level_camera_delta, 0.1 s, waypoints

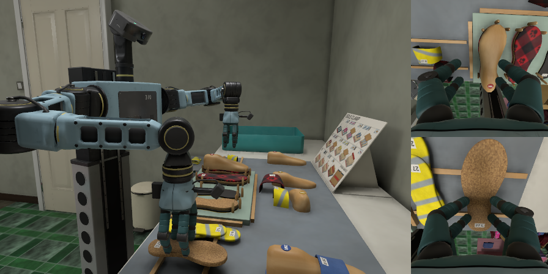R -54 300 479, 1 100 0, -16 0 -99, 33, tips 18 -24 131, 19 25 131, -19 23 131, -19 -24 131. L 106 209 1063, -1 100 0, -19 0 -98, 62, tips 19 39 130, 19 -39 131, -19 -39 131, -19 39 131. Base. Camera 366, 0 17 99, 100 0 0

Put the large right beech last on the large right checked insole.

R519474589500501500485t500520492i500468486m500469486r500531486 L583510554500499499501t500500501i500499500m500499500r500501500 B500500500
